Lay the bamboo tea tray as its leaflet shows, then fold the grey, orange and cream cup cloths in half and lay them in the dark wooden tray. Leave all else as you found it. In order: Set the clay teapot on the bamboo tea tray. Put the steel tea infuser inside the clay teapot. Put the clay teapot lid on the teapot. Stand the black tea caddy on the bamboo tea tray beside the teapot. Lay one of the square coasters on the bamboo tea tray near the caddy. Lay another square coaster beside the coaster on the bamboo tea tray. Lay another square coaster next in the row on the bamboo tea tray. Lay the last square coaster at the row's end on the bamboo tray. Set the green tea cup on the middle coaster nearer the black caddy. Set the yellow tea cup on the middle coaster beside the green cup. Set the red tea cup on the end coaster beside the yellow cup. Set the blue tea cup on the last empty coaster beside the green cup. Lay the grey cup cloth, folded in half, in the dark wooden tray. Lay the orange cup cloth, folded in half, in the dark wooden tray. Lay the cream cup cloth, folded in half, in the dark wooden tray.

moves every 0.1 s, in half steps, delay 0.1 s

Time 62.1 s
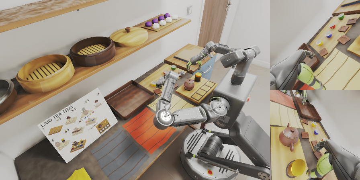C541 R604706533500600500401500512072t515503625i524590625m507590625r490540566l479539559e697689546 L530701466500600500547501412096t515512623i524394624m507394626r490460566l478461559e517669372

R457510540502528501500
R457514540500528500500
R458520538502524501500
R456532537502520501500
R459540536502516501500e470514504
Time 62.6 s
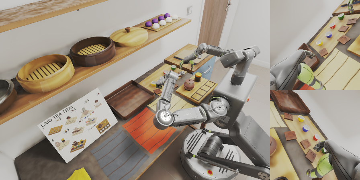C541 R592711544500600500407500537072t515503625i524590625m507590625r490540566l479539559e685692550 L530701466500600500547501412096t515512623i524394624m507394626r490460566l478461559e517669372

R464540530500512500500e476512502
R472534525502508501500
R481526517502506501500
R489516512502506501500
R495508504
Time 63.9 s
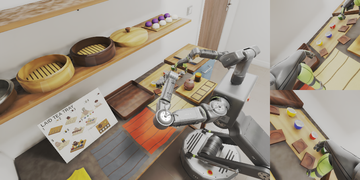C541 R583722552500600501411500546072t515503625i524590625m507590625r490540566l479539559e678697550 L530701466500600500547500412096t515512623i524394624m507394626r490460566l478461559e517669372

hold
R500496500 L500498500
R499496502 L499498502 B499500500
R496498502 L496498502 B497500500
R495498504 L495498504 B495500500
R494496506 L494498506 B494500500
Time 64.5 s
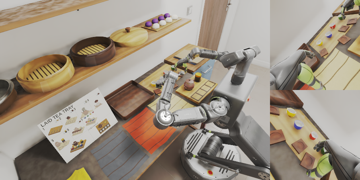C541 R583722552500600501411500546072t515503625i524590625m507590625r490540566l479539559e678697550 L530701466500600500547500412096t515512623i524394624m507394626r490460566l478461559e517669372

R491496508499500502500 L492498507 B493500500
R488498509 L488498509 B492500500
R487500511 L487498511 B490500500
R486498513 L486498513 B489500500
R485496514 L485498514 B488500500
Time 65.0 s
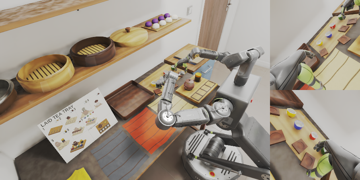C541 R583722552500600500411500546072t515503625i524590625m507590625r490540566l479539559e678697547 L530701466500600500547500412096t515512623i524394624m507394626r490460566l478461559e520669372

R481496517 L482498515 B488500500
R478498518 L481498517 B487500500
R478498518 L480498519 B486500500
R480498519 L480498519 B485500500
R480496519 L478498518 B484500500
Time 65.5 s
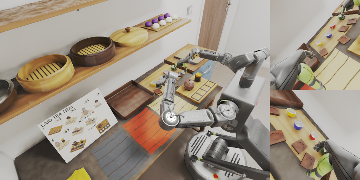C541 R583721552500600500411500546072t515503625i524590625m507590625r490540566l479539559e678697543 L530701466500600500547500412096t515512623i524394624m507394626r490460566l478461559e524669371

R477496519 L477498519 B484500500
R477498521 L477498519 B484500501
R477498521 L477498521 B483500501
R477498521 L477498521 B483500500
R477496519 L477496519 B484500500
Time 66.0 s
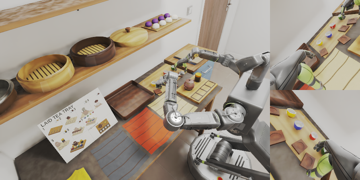C541 R583721552500600500411500546072t515503625i524590625m507590625r490540566l479539559e677697537 L530701466500600500547500412096t515512623i524394624m507394626r490460566l478461559e530670370

R477498521 L477498519e500494521 B484500500
R477498521 L477500521 B484500500
R479498520 L479496520 B484500500
R480496519 L480496519 B485500500
R479498516 L481498517 B486500500
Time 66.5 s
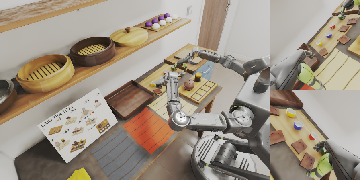C541 R583721552500600500411500546072t515503625i524590625m507590625r490540566l479539559e677697530 L530701466500600500547500412096t515512623i524394624m507394626r490460566l478461559e537669369

R481498517e479490497 L481500517 B487500500
R482498515 L482500515 B487500500
R485496514 L485498514 B488500500
R486498513 L487496511 B489500500
R487496511 L487498511 B491500500
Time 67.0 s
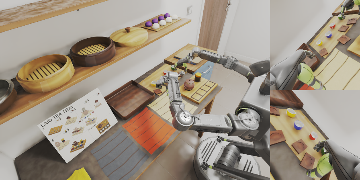C541 R583721551500600500411500546072t515503625i524590625m507590625r490540566l479539559e676695524 L530701466500600500547500412096t515512623i524394624m507394626r490460566l478461559e542669369

R490496510 L490500510 B492500500
R491498508 L491498508 B493500500
R493498508 L493496505 B494500500
R495496504502500501500 L496496502 B496500500
L498498503 B497500500
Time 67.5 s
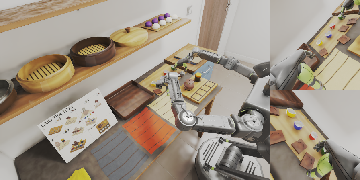C541 R583721552500600500411500546072t515503625i524590625m507590625r490540566l479539559e675694520 L530701466500600500547501412096t515512623i524394624m507394626r490460566l478461559e545669369

R498498499
hold
hold
hold
hold
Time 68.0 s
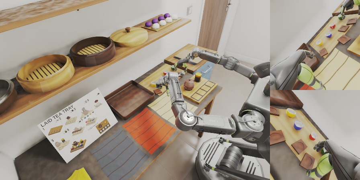C541 R583721551500600500411500546072t515503625i524590625m507590625r490540566l479539559e675694520 L530701466500600500547501412096t515512623i524394624m507394626r490460566l478461559e546670369

R503508499
R503518499
R503528499
R503532499
R503530499
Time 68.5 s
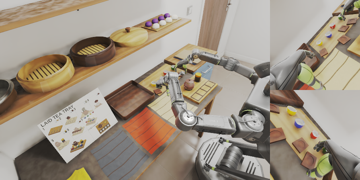C541 R583726552500600500411500546072t515503625i524590625m507590625r490540566l479539559e676696520 L530701466500600500547501412096t515512623i524394624m507394626r490460566l478461559e546670369

R501522498
R501512498
hold
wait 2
R501500498
R501502498
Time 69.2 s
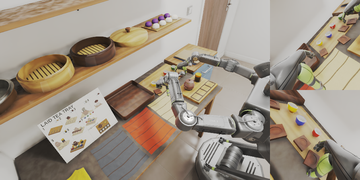C541 R583731552500600500411500546072t515503625i524590625m507590625r490540566l479539559e677699519 L530701466500600500547501412096t515512623i524394624m507394626r490460566l478461559e546670369

R501502498
R501502498
hold
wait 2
Rt500504500i500495500m500495500
hold
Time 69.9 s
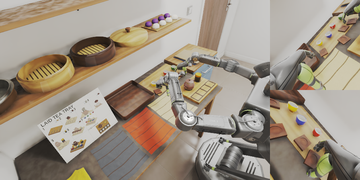C541 R583732552500600500411500546072t515503625i524590625m507590625r490540566l479539559e677699519 L530701466500600500547501412096t515512623i524394624m507394626r490460566l478461559e546670369

Rt500504500i500495500m500495500
Rt500504500i500495500m500495500
Rt500504500i500495500m500495500
Ri500495500m500495500
Rt500504500i500495500m500495500
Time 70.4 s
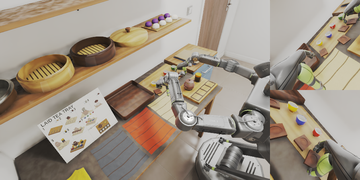C541 R583732552500600500411500546058t515509625i524582625m507582625r490540566l479539559e677699519 L530701466500600500547501412096t515512623i524394624m507394626r490460566l478461559e546670369

Rt500504500i500495500m500495500
Rt500499500i500499500m500498500
Rt500506499i500498499m500498499r500500499
Rt501514498i499495499m500495498r500500497l500500497
Rt501519498i499492499m500493498
Rm499492498r500500497l501500497
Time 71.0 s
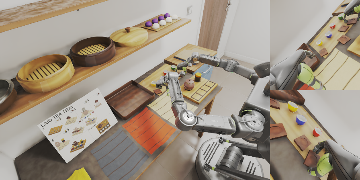C541 R583732552500600500411500546052t515512624i524578625m507578625r490540565l479539559e677699519 L530701466500600500547501412096t515512623i524394624m507394626r490460566l478461559e546670369

Rt501518498i500490499m499490498r500500497l501501498
Rt501510499i500495500m500495500l501501498
R502508501t501507499r500500497l500500498
Rt501509499i500497500m500495499l500500498
R503504499t500507499i500499500m500497499
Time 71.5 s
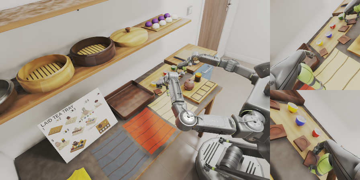C541 R583731552499600500411499546040t515519624i523572625m506575625r490540560l479540554e677699519 L530701466500600501547501412096t515512623i524394624m507394626r490460566l478461559e546670369

R503498499t500498500i500506500m500504500r500500502l500500502
R503496499t500489500i500514500m500512500l500499504
Rt500485500i500516500m500514500r500501505l500499503
Rt500484500
R501494498t500493500r500501503l500500502
Rr500500502
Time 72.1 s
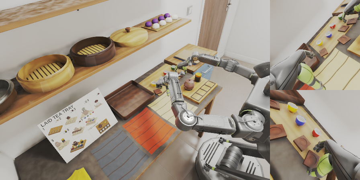C541 R583731552500600500411500546067t515506624i523588625m506588625r490541564l478539557e677698519 L530701466500600500547501412096t515512623i524394624m507394626r490460566l478461559e546670369

hold
R501498498t500501500r500499501l501500501
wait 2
R501500498
R503502499
R503504499
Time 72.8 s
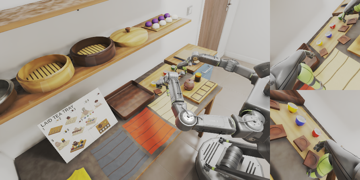C541 R583731552500600500411500546070t515504624i523589625m506589625r490540566l479539559e677698519 L530701466500600500547501412096t515512623i524394624m507394626r490460566l478461559e546670369

R501504498
R501504498
R501504498
R501504498
R501504498
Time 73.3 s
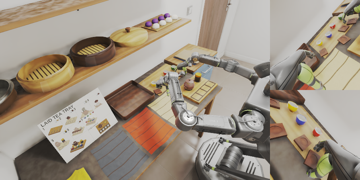C541 R583732552500600500411500546070t515504624i523589625m506589625r490540566l479539559e677699519 L530701466500600500547501412096t515512623i524394624m507394626r490460566l478461559e546670369

R501504498
R501502498
R501502498
R503504499
R501498498m500501501
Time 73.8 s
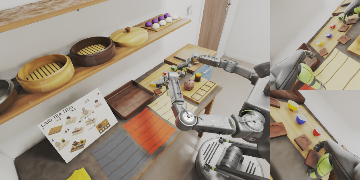C541 R583733552500600500411499546070t515504624i523589625m506589625r490540566l479539559e677700519 L530701466500600500547501412096t515512623i524394624m507394626r490460566l478461559e546670369

hold
hold
R503498499
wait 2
Rt500505500i500495500m500497500
Rt500507500i500494500m500495500
Ri500494500
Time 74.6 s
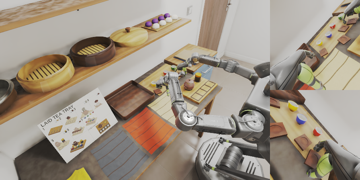C541 R583733552500600500411500546069t515505624i523588625m506590625r490540566l479539559e677700519 L530701466500600500547501412096t515512623i524394624m507394626r490460566l478461559e546670369

Rt500506500i500494500m500495500
Rt500505500i500495500m500495500
Ri500495500m500495500
Rt500499500i501500500m500495500
Rm500495500
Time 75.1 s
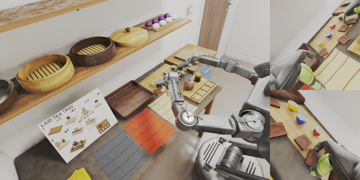C541 R583733552500600500411500546054t515512624i524580625m506583625r490540566l479539559e677700519 L530701466500600500547501412096t515512623i524394624m507394626r490460566l478461559e546670369

Ri500501500m500495500
Rm500498500
Rt500507500i499497500r500500499
Rt501515499i499493500m500496499r500500497l500500498
Rt501520498i499491499m500492498
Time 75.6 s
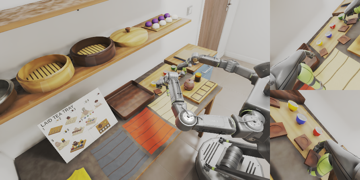C541 R583733552500600500411500546053t515512624i524580625m506580625r490540566l479539559e677700519 L530701466500600500547501412096t515512623i524394624m507394626r490460566l478461559e546670369

Rt501518498r500500497l501500497
Ri499490499m500490498r500500497
Rl501501498
Rt500518497r500500497l500500498
hold
R502490497i500491499m499491498r500500497l500500498
R504478498
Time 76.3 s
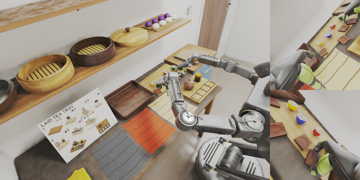C541 R583733552500600500411500546051t515513624i523579625m507579625r491540560l479539554e677700519 L530701466500600500547501412096t515512623i524394624m507394626r490460566l478461559e546670369

R504460498
R505446496t501518498r499501498l500501498
R508432493500502500500
R510424490
R522426482498502499500r500502499l500501499
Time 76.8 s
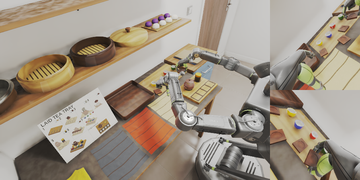C541 R585720551500600500411500546051t515513624i524579625m506579625r490541557l479541551e677695520 L530701466500600500547501412096t515512623i524394624m507394626r490460566l478461559e546670369

R536434470498506499500
R550454457500510500500
R560474447501512498500
R567490443499512497500e559498510
R567496443498512499500
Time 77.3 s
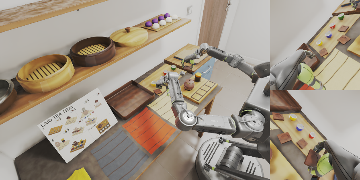C541 R596707540500600501416500553051t515513624i524579625m506579625r490542556l478542551e685691522 L530701466500600500547501412096t515512623i524394624m507394626r490460566l478461559e546670369

R567500443498512499500
R566500441498512499500
R566498441498514499500
R566498441498514499500
R565498442499512497500
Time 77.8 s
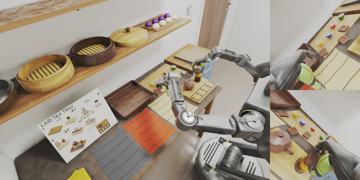C541 R614707525499600501423499564051t515513624i524579625m506579625r490542556l478542551e701691523 L530701466500600500547501412096t515512623i524394624m507394626r490460566l478461559e546670369

R567498443499512497500
R567504443497514498500
R564514444497514498500
R551534455498510499500
R535556467t502518497i499491499r500501500
